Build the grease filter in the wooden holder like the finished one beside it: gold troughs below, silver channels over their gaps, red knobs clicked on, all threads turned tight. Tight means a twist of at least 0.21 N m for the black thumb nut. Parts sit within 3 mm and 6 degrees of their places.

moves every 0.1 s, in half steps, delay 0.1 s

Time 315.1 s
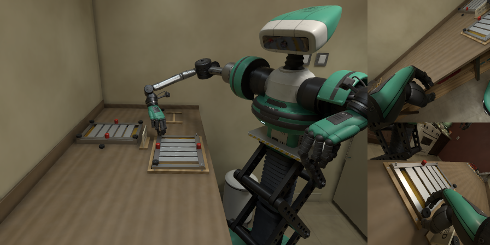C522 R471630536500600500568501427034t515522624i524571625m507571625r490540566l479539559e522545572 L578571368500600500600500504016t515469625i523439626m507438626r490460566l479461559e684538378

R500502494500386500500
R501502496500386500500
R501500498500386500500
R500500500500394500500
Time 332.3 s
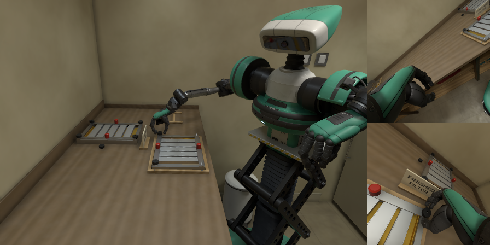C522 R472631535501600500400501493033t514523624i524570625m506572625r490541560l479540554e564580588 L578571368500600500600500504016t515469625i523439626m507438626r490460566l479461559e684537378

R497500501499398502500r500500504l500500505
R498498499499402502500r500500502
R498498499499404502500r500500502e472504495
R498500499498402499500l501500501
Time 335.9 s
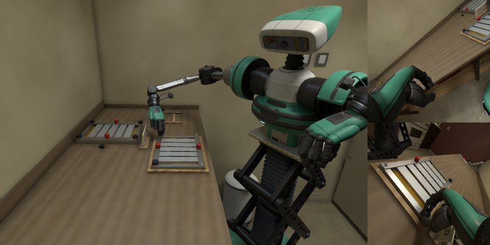C522 R471631535500600499523499403020t515527624i524562625m506562624r490541563l479539557e539568583 L578571369500600500600500504016t515469625i523438626m507438626r490460566l479461559e684538378

R500498500502600501500l501501498e596564522
R499498502500612500500t502517496r500500497l500500498
R501498503500614500500r500500497l500500498e591522519
R501498503500610500500e573502517
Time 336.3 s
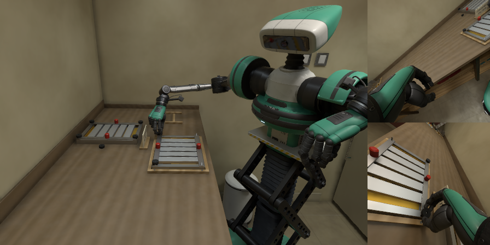C522 R471631536500600500450500413020t515528624i524562625m506563625r490540560l479540554e558578587 L578571368500600500600500504016t515469625i523439626m507438626r490460566l479461559e684537378

R500498500500606500500i498492498m500493498r500501497l500501498
R501498498500602500500
R501500498500602500500
R500500500500604500500t503516495r500501499l500501499
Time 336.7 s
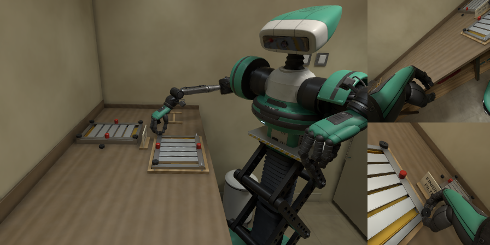C522 R471631535500600500405500469020t514528624i524562626m506563625r490541557l478541552e566580588 L578571368500600500600500504016t515469625i523439626m507438626r490460566l479461559e684537378

R500500500498610499500
R500500500499616497500e435518480
R500500500501620498500r499501499
R500502500501620496500
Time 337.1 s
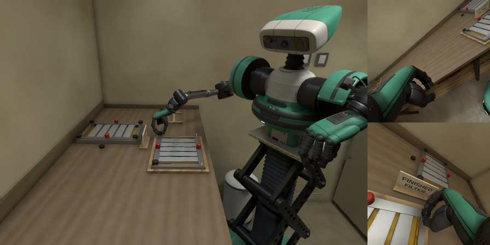C522 R471631535500600498412500547020t514528624i524562626m506564625r490542557l478542551e556585584 L578571369500600500600500504016t515469625i523439626m507438626r490460566l479461559e684537378

R500500500503592499500e407486470
R501500503503548497500
R503500503t505515496i499492497m499491496
hold
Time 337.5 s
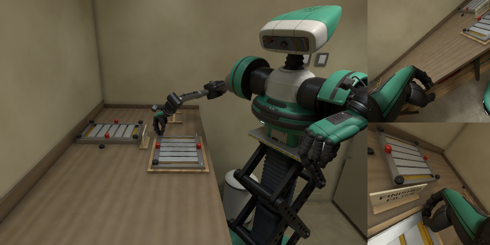C522 R471631535499600499439500579019t514529624i524562625m506564625r489543556l478542551e544584580 L578571368500600500600500504016t515469625i523439626m507438626r490460566l479461559e684537378

Rt504513497m499492497l500500499
Rt501507498i499496499m500496499
R502500501501498498500t499500500i499500500m501500500l500500501
R502500501500496500500t499499500i500501500m501501500l500500501
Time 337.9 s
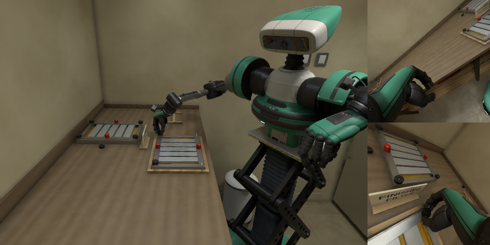C522 R471631535500600500438500579021t515528624i524563625m506564625r489543556l478542551e544584580 L578571368500600500600500504016t515469625i523438626m507438626r490460566l479461559e684537378

R502500501500494500500t499499500i500501500m500502500
R501500498500468500500t499498500i500502500m500503500e531510509
R501500498500424500500t499498500i500502500m500503500
R502500501500392500500t500494500i500508500m500506500r500498503l501498502
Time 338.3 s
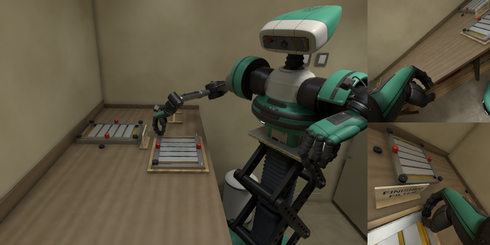C522 R471631535501600499420501560026t515526624i524566626m506568626r489543556l477542552e551585582 L578571368500600500600500504016t515469625i523439626m507438626r490460566l479461559e684537378

R501498503501380503500t500497500m500506500r501497504l501499503
R501496503501382503500i500505500m500503500r501498506l501498505
R499498504501390504500i500501500l501499504
R497498501499396502500r500500503l500500503
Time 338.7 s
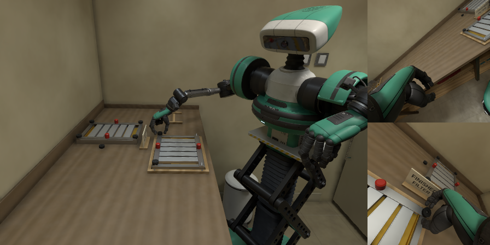C522 R472631535501600501402501483034t515523624i524572626m506572625r490540562l478539556e566582587 L578571368500600500600500504016t515469625i523439626m507438626r490460566l479461559e684537378

R497498501499400502500r500500502l500500502
R498498499499402502500r500500502l500500502
R497500501497400501500r500500502e458498494
R498498499498394499500r500500502
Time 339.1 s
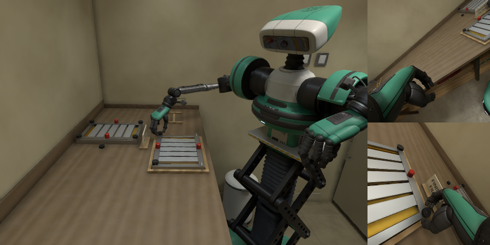C522 R471631536500600501436501423034t515523624i524572626m506572625r490540564l478539559e561577589 L578571368500600500600500504016t515469625i523439626m507438626r490460566l479461559e684537378

R499500497498386499500l501500501
R499500497500380500500
R499500497500386500500e390422475
R501498498500400500500
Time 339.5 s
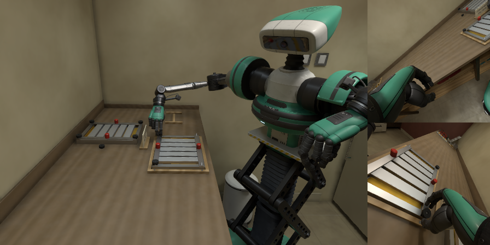C522 R471631535500600500513500401034t515523624i524572626m506572625r490540566l479539559e542569585 L578571368500600500600500504016t515469625i523439626m507438626r490460566l479461559e684537378

R501498503500412500500
R499498504499434502500
R497498501499466502500
hold
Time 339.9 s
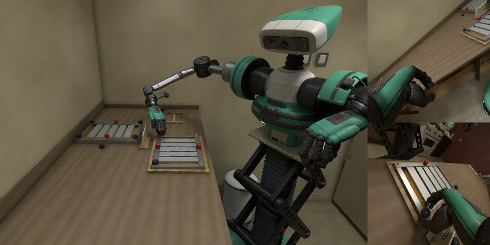C522 R471631536499600500556500417034t515523624i524572626m506572625r490540566l479539559e526549576 L578571368500600500600500504016t515469625i523439626m507438626r490460566l479461559e684537378

R502500501500498500500
R502500501
Rt500504500i500494500m500495500
R501500498500504500500
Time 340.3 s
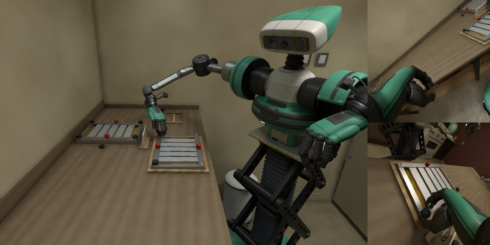C522 R471631536499600500557500418033t515523624i524571626m506571625r490540566l479539559e526549576 L578571369500600500600500504016t515469625i523439626m507438626r490460566l479461559e684538378

R501498498500506500500i500494500m500495500
R500498500500506500500t500499500i500494500m500494500
R500498500500520500500i500494500m500495500
R500500500500554500500i500494500m500494500e565592544
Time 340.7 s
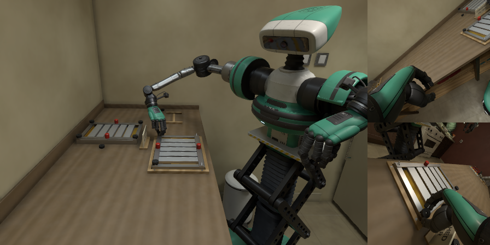C522 R471631536500600500550500414024t515524624i524563626m506564626r490540566l479539559e529552578 L578571368500600500600500504016t515469625i523439626m507438626r490460566l479461559e684538378

R500500500498582499500i500498499m500499499
R500498506500600500500t501509499i499497499m500497499r500500499l500500499e607602539
R499498504500606500500t501513498i498494498m500496498r500500497l500500497
R499498504500608500500t502516496i498491497m500493497
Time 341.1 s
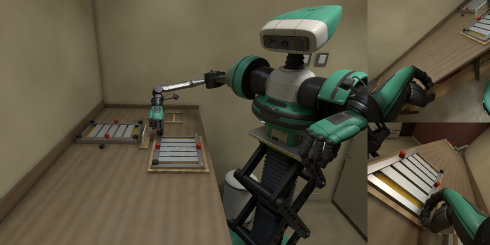C522 R471631535500600500487500401021t514526624i524562626m506562625r490540565l479539558e549573586 L578571369500600500600500504016t515469625i523439626m507438626r490460566l479461559e684537378

R499498502498600499500t502515496i498489496m499491496r500500497e581524517
R500496500498562499500t502515496r500500497l501500498
Rl501501498
Rt503515496r500500497l501501498
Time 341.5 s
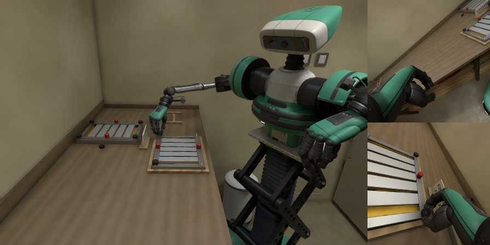C522 R471631536500600499444500417019t514528624i524562626m506562625r491540561l479540555e560576589 L578571368500600500600500504016t515469625i523439626m507438626r490460566l479461559e684537378

Rt503513497i498490497m500493497r500500497l500500498
R500498500502508501500t503519494i498487496m500490496l500500498e507508498
R500498500500542500500t503524491i497485494m500488494r499501498l500500498e527526495
R500498500500576500500t503525491i497484494r499501498l500501498
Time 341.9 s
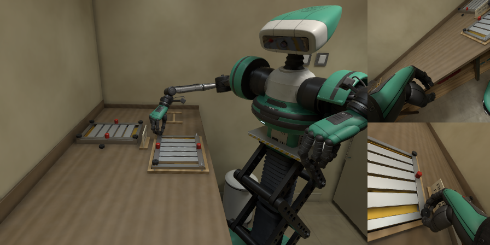C522 R471631536500600500435500424019t515528624i524562626m506561625r491540558l479540553e562578588 L578571368500600500600500504016t515469625i523439626m507438626r490460566l479461559e684537378

R500498500500594500500t502523493m500488495
R500496500500590500500t502520494i498485495m500489496r500501499
R500496500499558502500t502523493i498484495l500501499
Rt503526491i497483494m499487494r500502499
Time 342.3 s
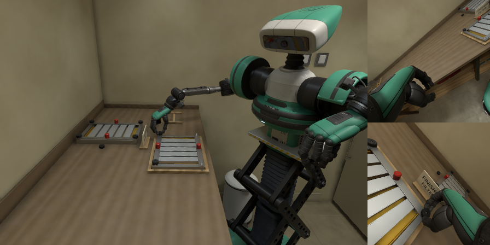C522 R471631536499600500404499471019t514527624i524561626m507561625r490541557l479541552e567582587 L578571368500600500600500504016t515469625i523439626m507438626r490460566l479461559e684537378

Rt504528490m499486494
Rt504520494i498488496m499490496
R500498500501508498500
R502498501499542497500
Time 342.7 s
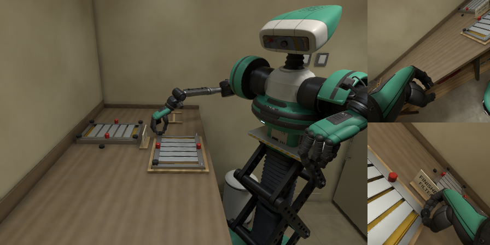C522 R471631536500600500403500478019t514527624i525561626m506560625r490543556l478542551e567582587 L578571368500600500600500504016t515469625i523439626m507438626r490460566l479461559e684537378

R502498501499576497500
R502500501498596499500t503522493i497487495m499490495
R502498501500590500500t504524492i496485494m499488494
R500498500502558501500t504527491i496484494m499487494
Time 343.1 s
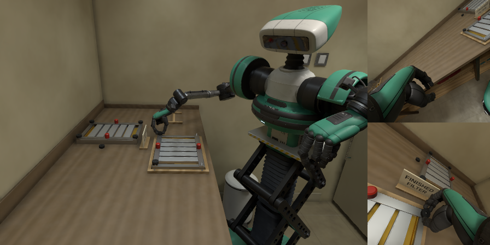C522 R471631536500600499407500537018t514527624i524561626m506560625r490543556l478542551e561588583 L578571368500600500600500504016t515469625i523439626m507438626r490460566l479461559e684537378

R500498500t505528490
Ri497484494
Rt504525492i497486495m500490495
R500498500500506500500t504520494i498487496m500492496
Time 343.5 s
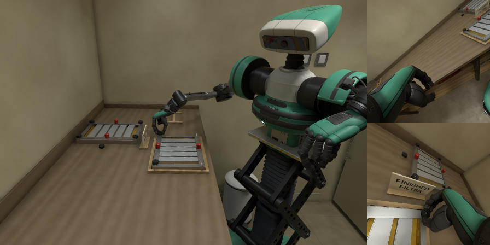C522 R471631536500600500409500541018t514527624i524561626m506560625r490543556l478542551e558588583 L578571368500600500600500504016t515469625i523439626m507438626r490460566l479461559e684537378

R500498500498534499500
R502500501498562499500e448506480
R500500500500574500500m500491496
R500500500501570498500t504523493i496486495m500490496
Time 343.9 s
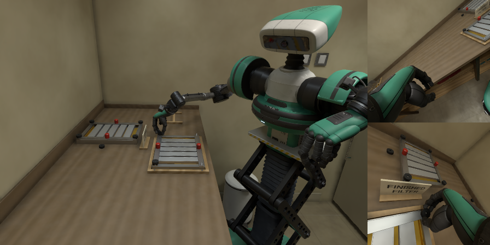C522 R471631536499600500429500570018t514527624i525560626m506560625r490543556l478542551e550590579 L578571368500600500600500504016t515469625i523439626m507438626r490460566l479461559e684537378

R501498498501544498500t504526491i496485494m500489495
Rt505529489i496484493m499488494
Rm499487494
Rt506529490
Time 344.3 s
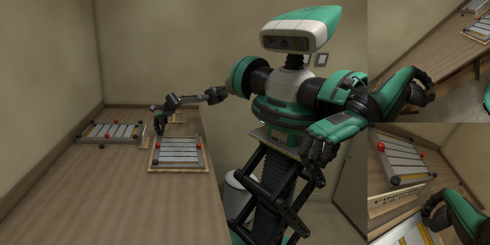C522 R471631536500600500444500583018t514527624i523561626m506560625r490543556l478542551e546591576 L578571368500600500600500504016t515469625i523439626m507438626r490460566l479461559e684537378

Rt504520494i498487495m500491496
Rt504519495i498487496m500492497
Rt502509498i499494498m500496498
R500498500500498500500t500501500i499500500m499500500
R501500498500496500500t500499500i500501500m500501500
R503500499500494500500i500502500m500502500
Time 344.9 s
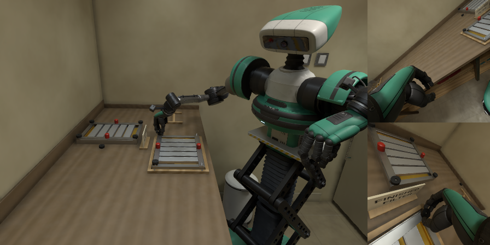C522 R471631536500600500443500582021t514526625i523562626m505561625r490543556l478542551e546591576 L578571368500600500600500504016t515469625i523439626m507438626r490460566l479461559e684537378

R503500499500466500500t500499500i500502500m500502500
R503500497500422500500t500497499i500503499m500503499
R503500497500392500500t500494500i500509499m500510500r500498503l500500502
R503498499499382502500t501497500i500509499m501510500r500498506l500499504
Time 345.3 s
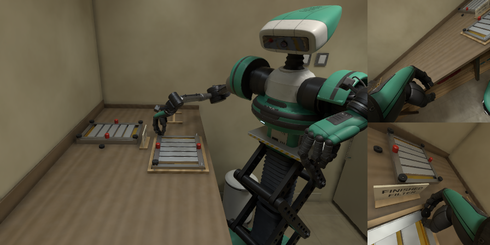C522 R472631536501600500417500556026t514524624i524566626m505564625r490543556l478542551e556588582 L578571368500600500600500504016t515469625i523439626m507438626r490460566l479461559e684537378

R502496501499382502500i500506499m502509500r500498506l501497505e576472531
R499498502501386503500i500501500m501502500r500500503l501498505
R497500501501392503500t500501500i500498500m500499500r500500502l500500503
R497500501499398502500m500497500r500500502l500500503
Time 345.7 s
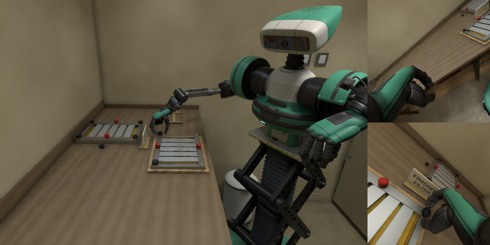C522 R472631535500600501405501468036t515522624i524572625m506573625r490541562l479540557e567581588 L578571368500600500600500504016t515469625i523439626m507438626r490460566l479461559e684537378

R499498502497400501500r500499503
R499498502498398499500r500500502
R497500501500392500500r500500502
R498500499500386500500l500500501
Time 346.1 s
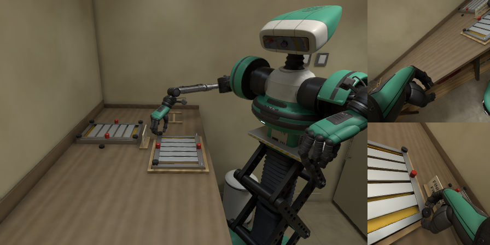C522 R472631536500600501442500418034t515522624i524571625m507571625r490540565l479539559e558576588 L578571368500600500600500504016t515469625i523439626m507438626r490460566l479461559e684537378

R499500497498386499500
R498498499498420499500
R499498502500464500500
hold
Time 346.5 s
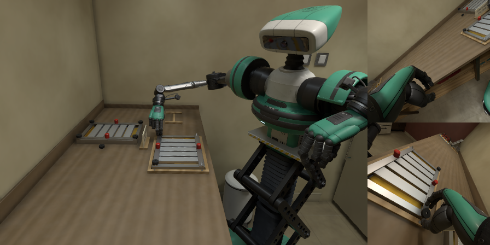C522 R471631535500600500504500400034t515522624i524571625m507571625r490540566l478539560e545571585 L578571368500600500600500504016t515469625i523439626m507438626r490460566l479461559e684537378

hold
R502500501500500500500
R500500500
Rt500504500i500496500m500496500
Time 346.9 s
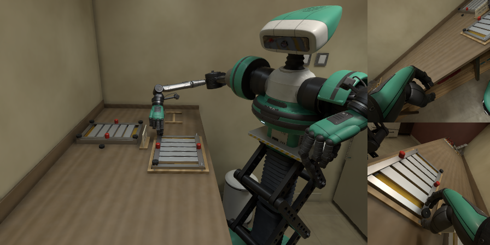C522 R472631536500600500505500400034t515522624i524571625m507571625r490540566l478539560e545571585 L578571368500600500600500504016t515469625i523439626m507438626r490460566l479461559e684537378

R500500500500502500500t500505500m500495500
R500500500500506500500t500505500i500496500m500495500
R500500500500506500500t500504500i500496500m500495500
R500498500500516500500t500504500i500496500m500495500
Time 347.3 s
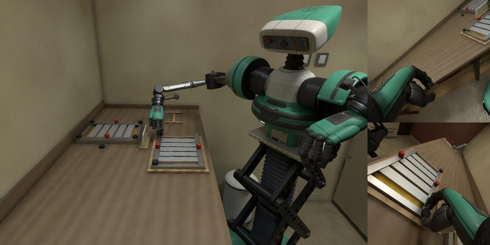C522 R472631536500600500503500400025t515526624i524567625m507566625r490540566l478539560e545571585 L578571368500600500600500504016t515469625i523439626m507438626r490460566l479461559e684537378

R500498500500540500500t500499500i500496500m500495500e537514510
R500500500500560500500t500499500i500496500m500501500
R502500501500570500500t501509498i500497499m500496498l501500499
R502498501500560500500t503521494i499494498m499492496r500500497l501500497
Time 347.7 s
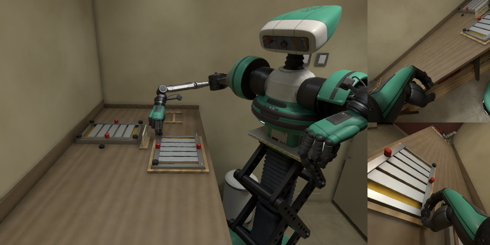C522 R471631536500600500472500404023t514525625i524563625m507564626r490540566l478539560e555575588 L578571368500600500600500504016t515469625i523439626m507438626r490460566l479461559e684537378

R500498500500534500500t504529490i498490496m499487494
R498498499500512500500t503520494i499493498m499489496r500500497
Ri499492497m500488495r500500497l500500498
Rt502522493i499491497m500487495l501500498
